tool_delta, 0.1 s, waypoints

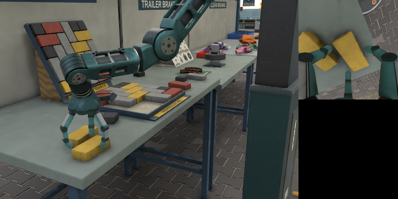R -196 373 818, 0 100 0, 0 0 -100, 96, tips 0 -56 152, 49 28 153, -49 28 152. Base. Camera 414, -1 29 96, 100 2 0

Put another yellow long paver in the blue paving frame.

R500500511500500500486t500509500i493495500m508496500
